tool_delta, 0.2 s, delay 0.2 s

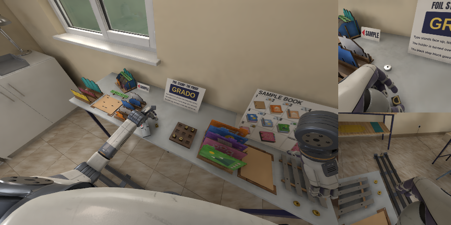R 467 420 97, 31 92 25, 34 14 -93, 96, tips 15 -12 123, 21 106 124, 4 106 125, -13 107 122, -28 104 102. L -94 631 491, 50 85 17, 32 0 -95, 13, tips 15 -27 124, 15 -66 125, 6 -44 74, -10 -41 66, -21 -39 59. Base. Head 10 50. Camera 1427, 0 77 64, 100 0 0

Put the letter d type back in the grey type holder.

L494500509500500500499t500500500i500500500m500500500r500501500l500500500 B500500500 E499500
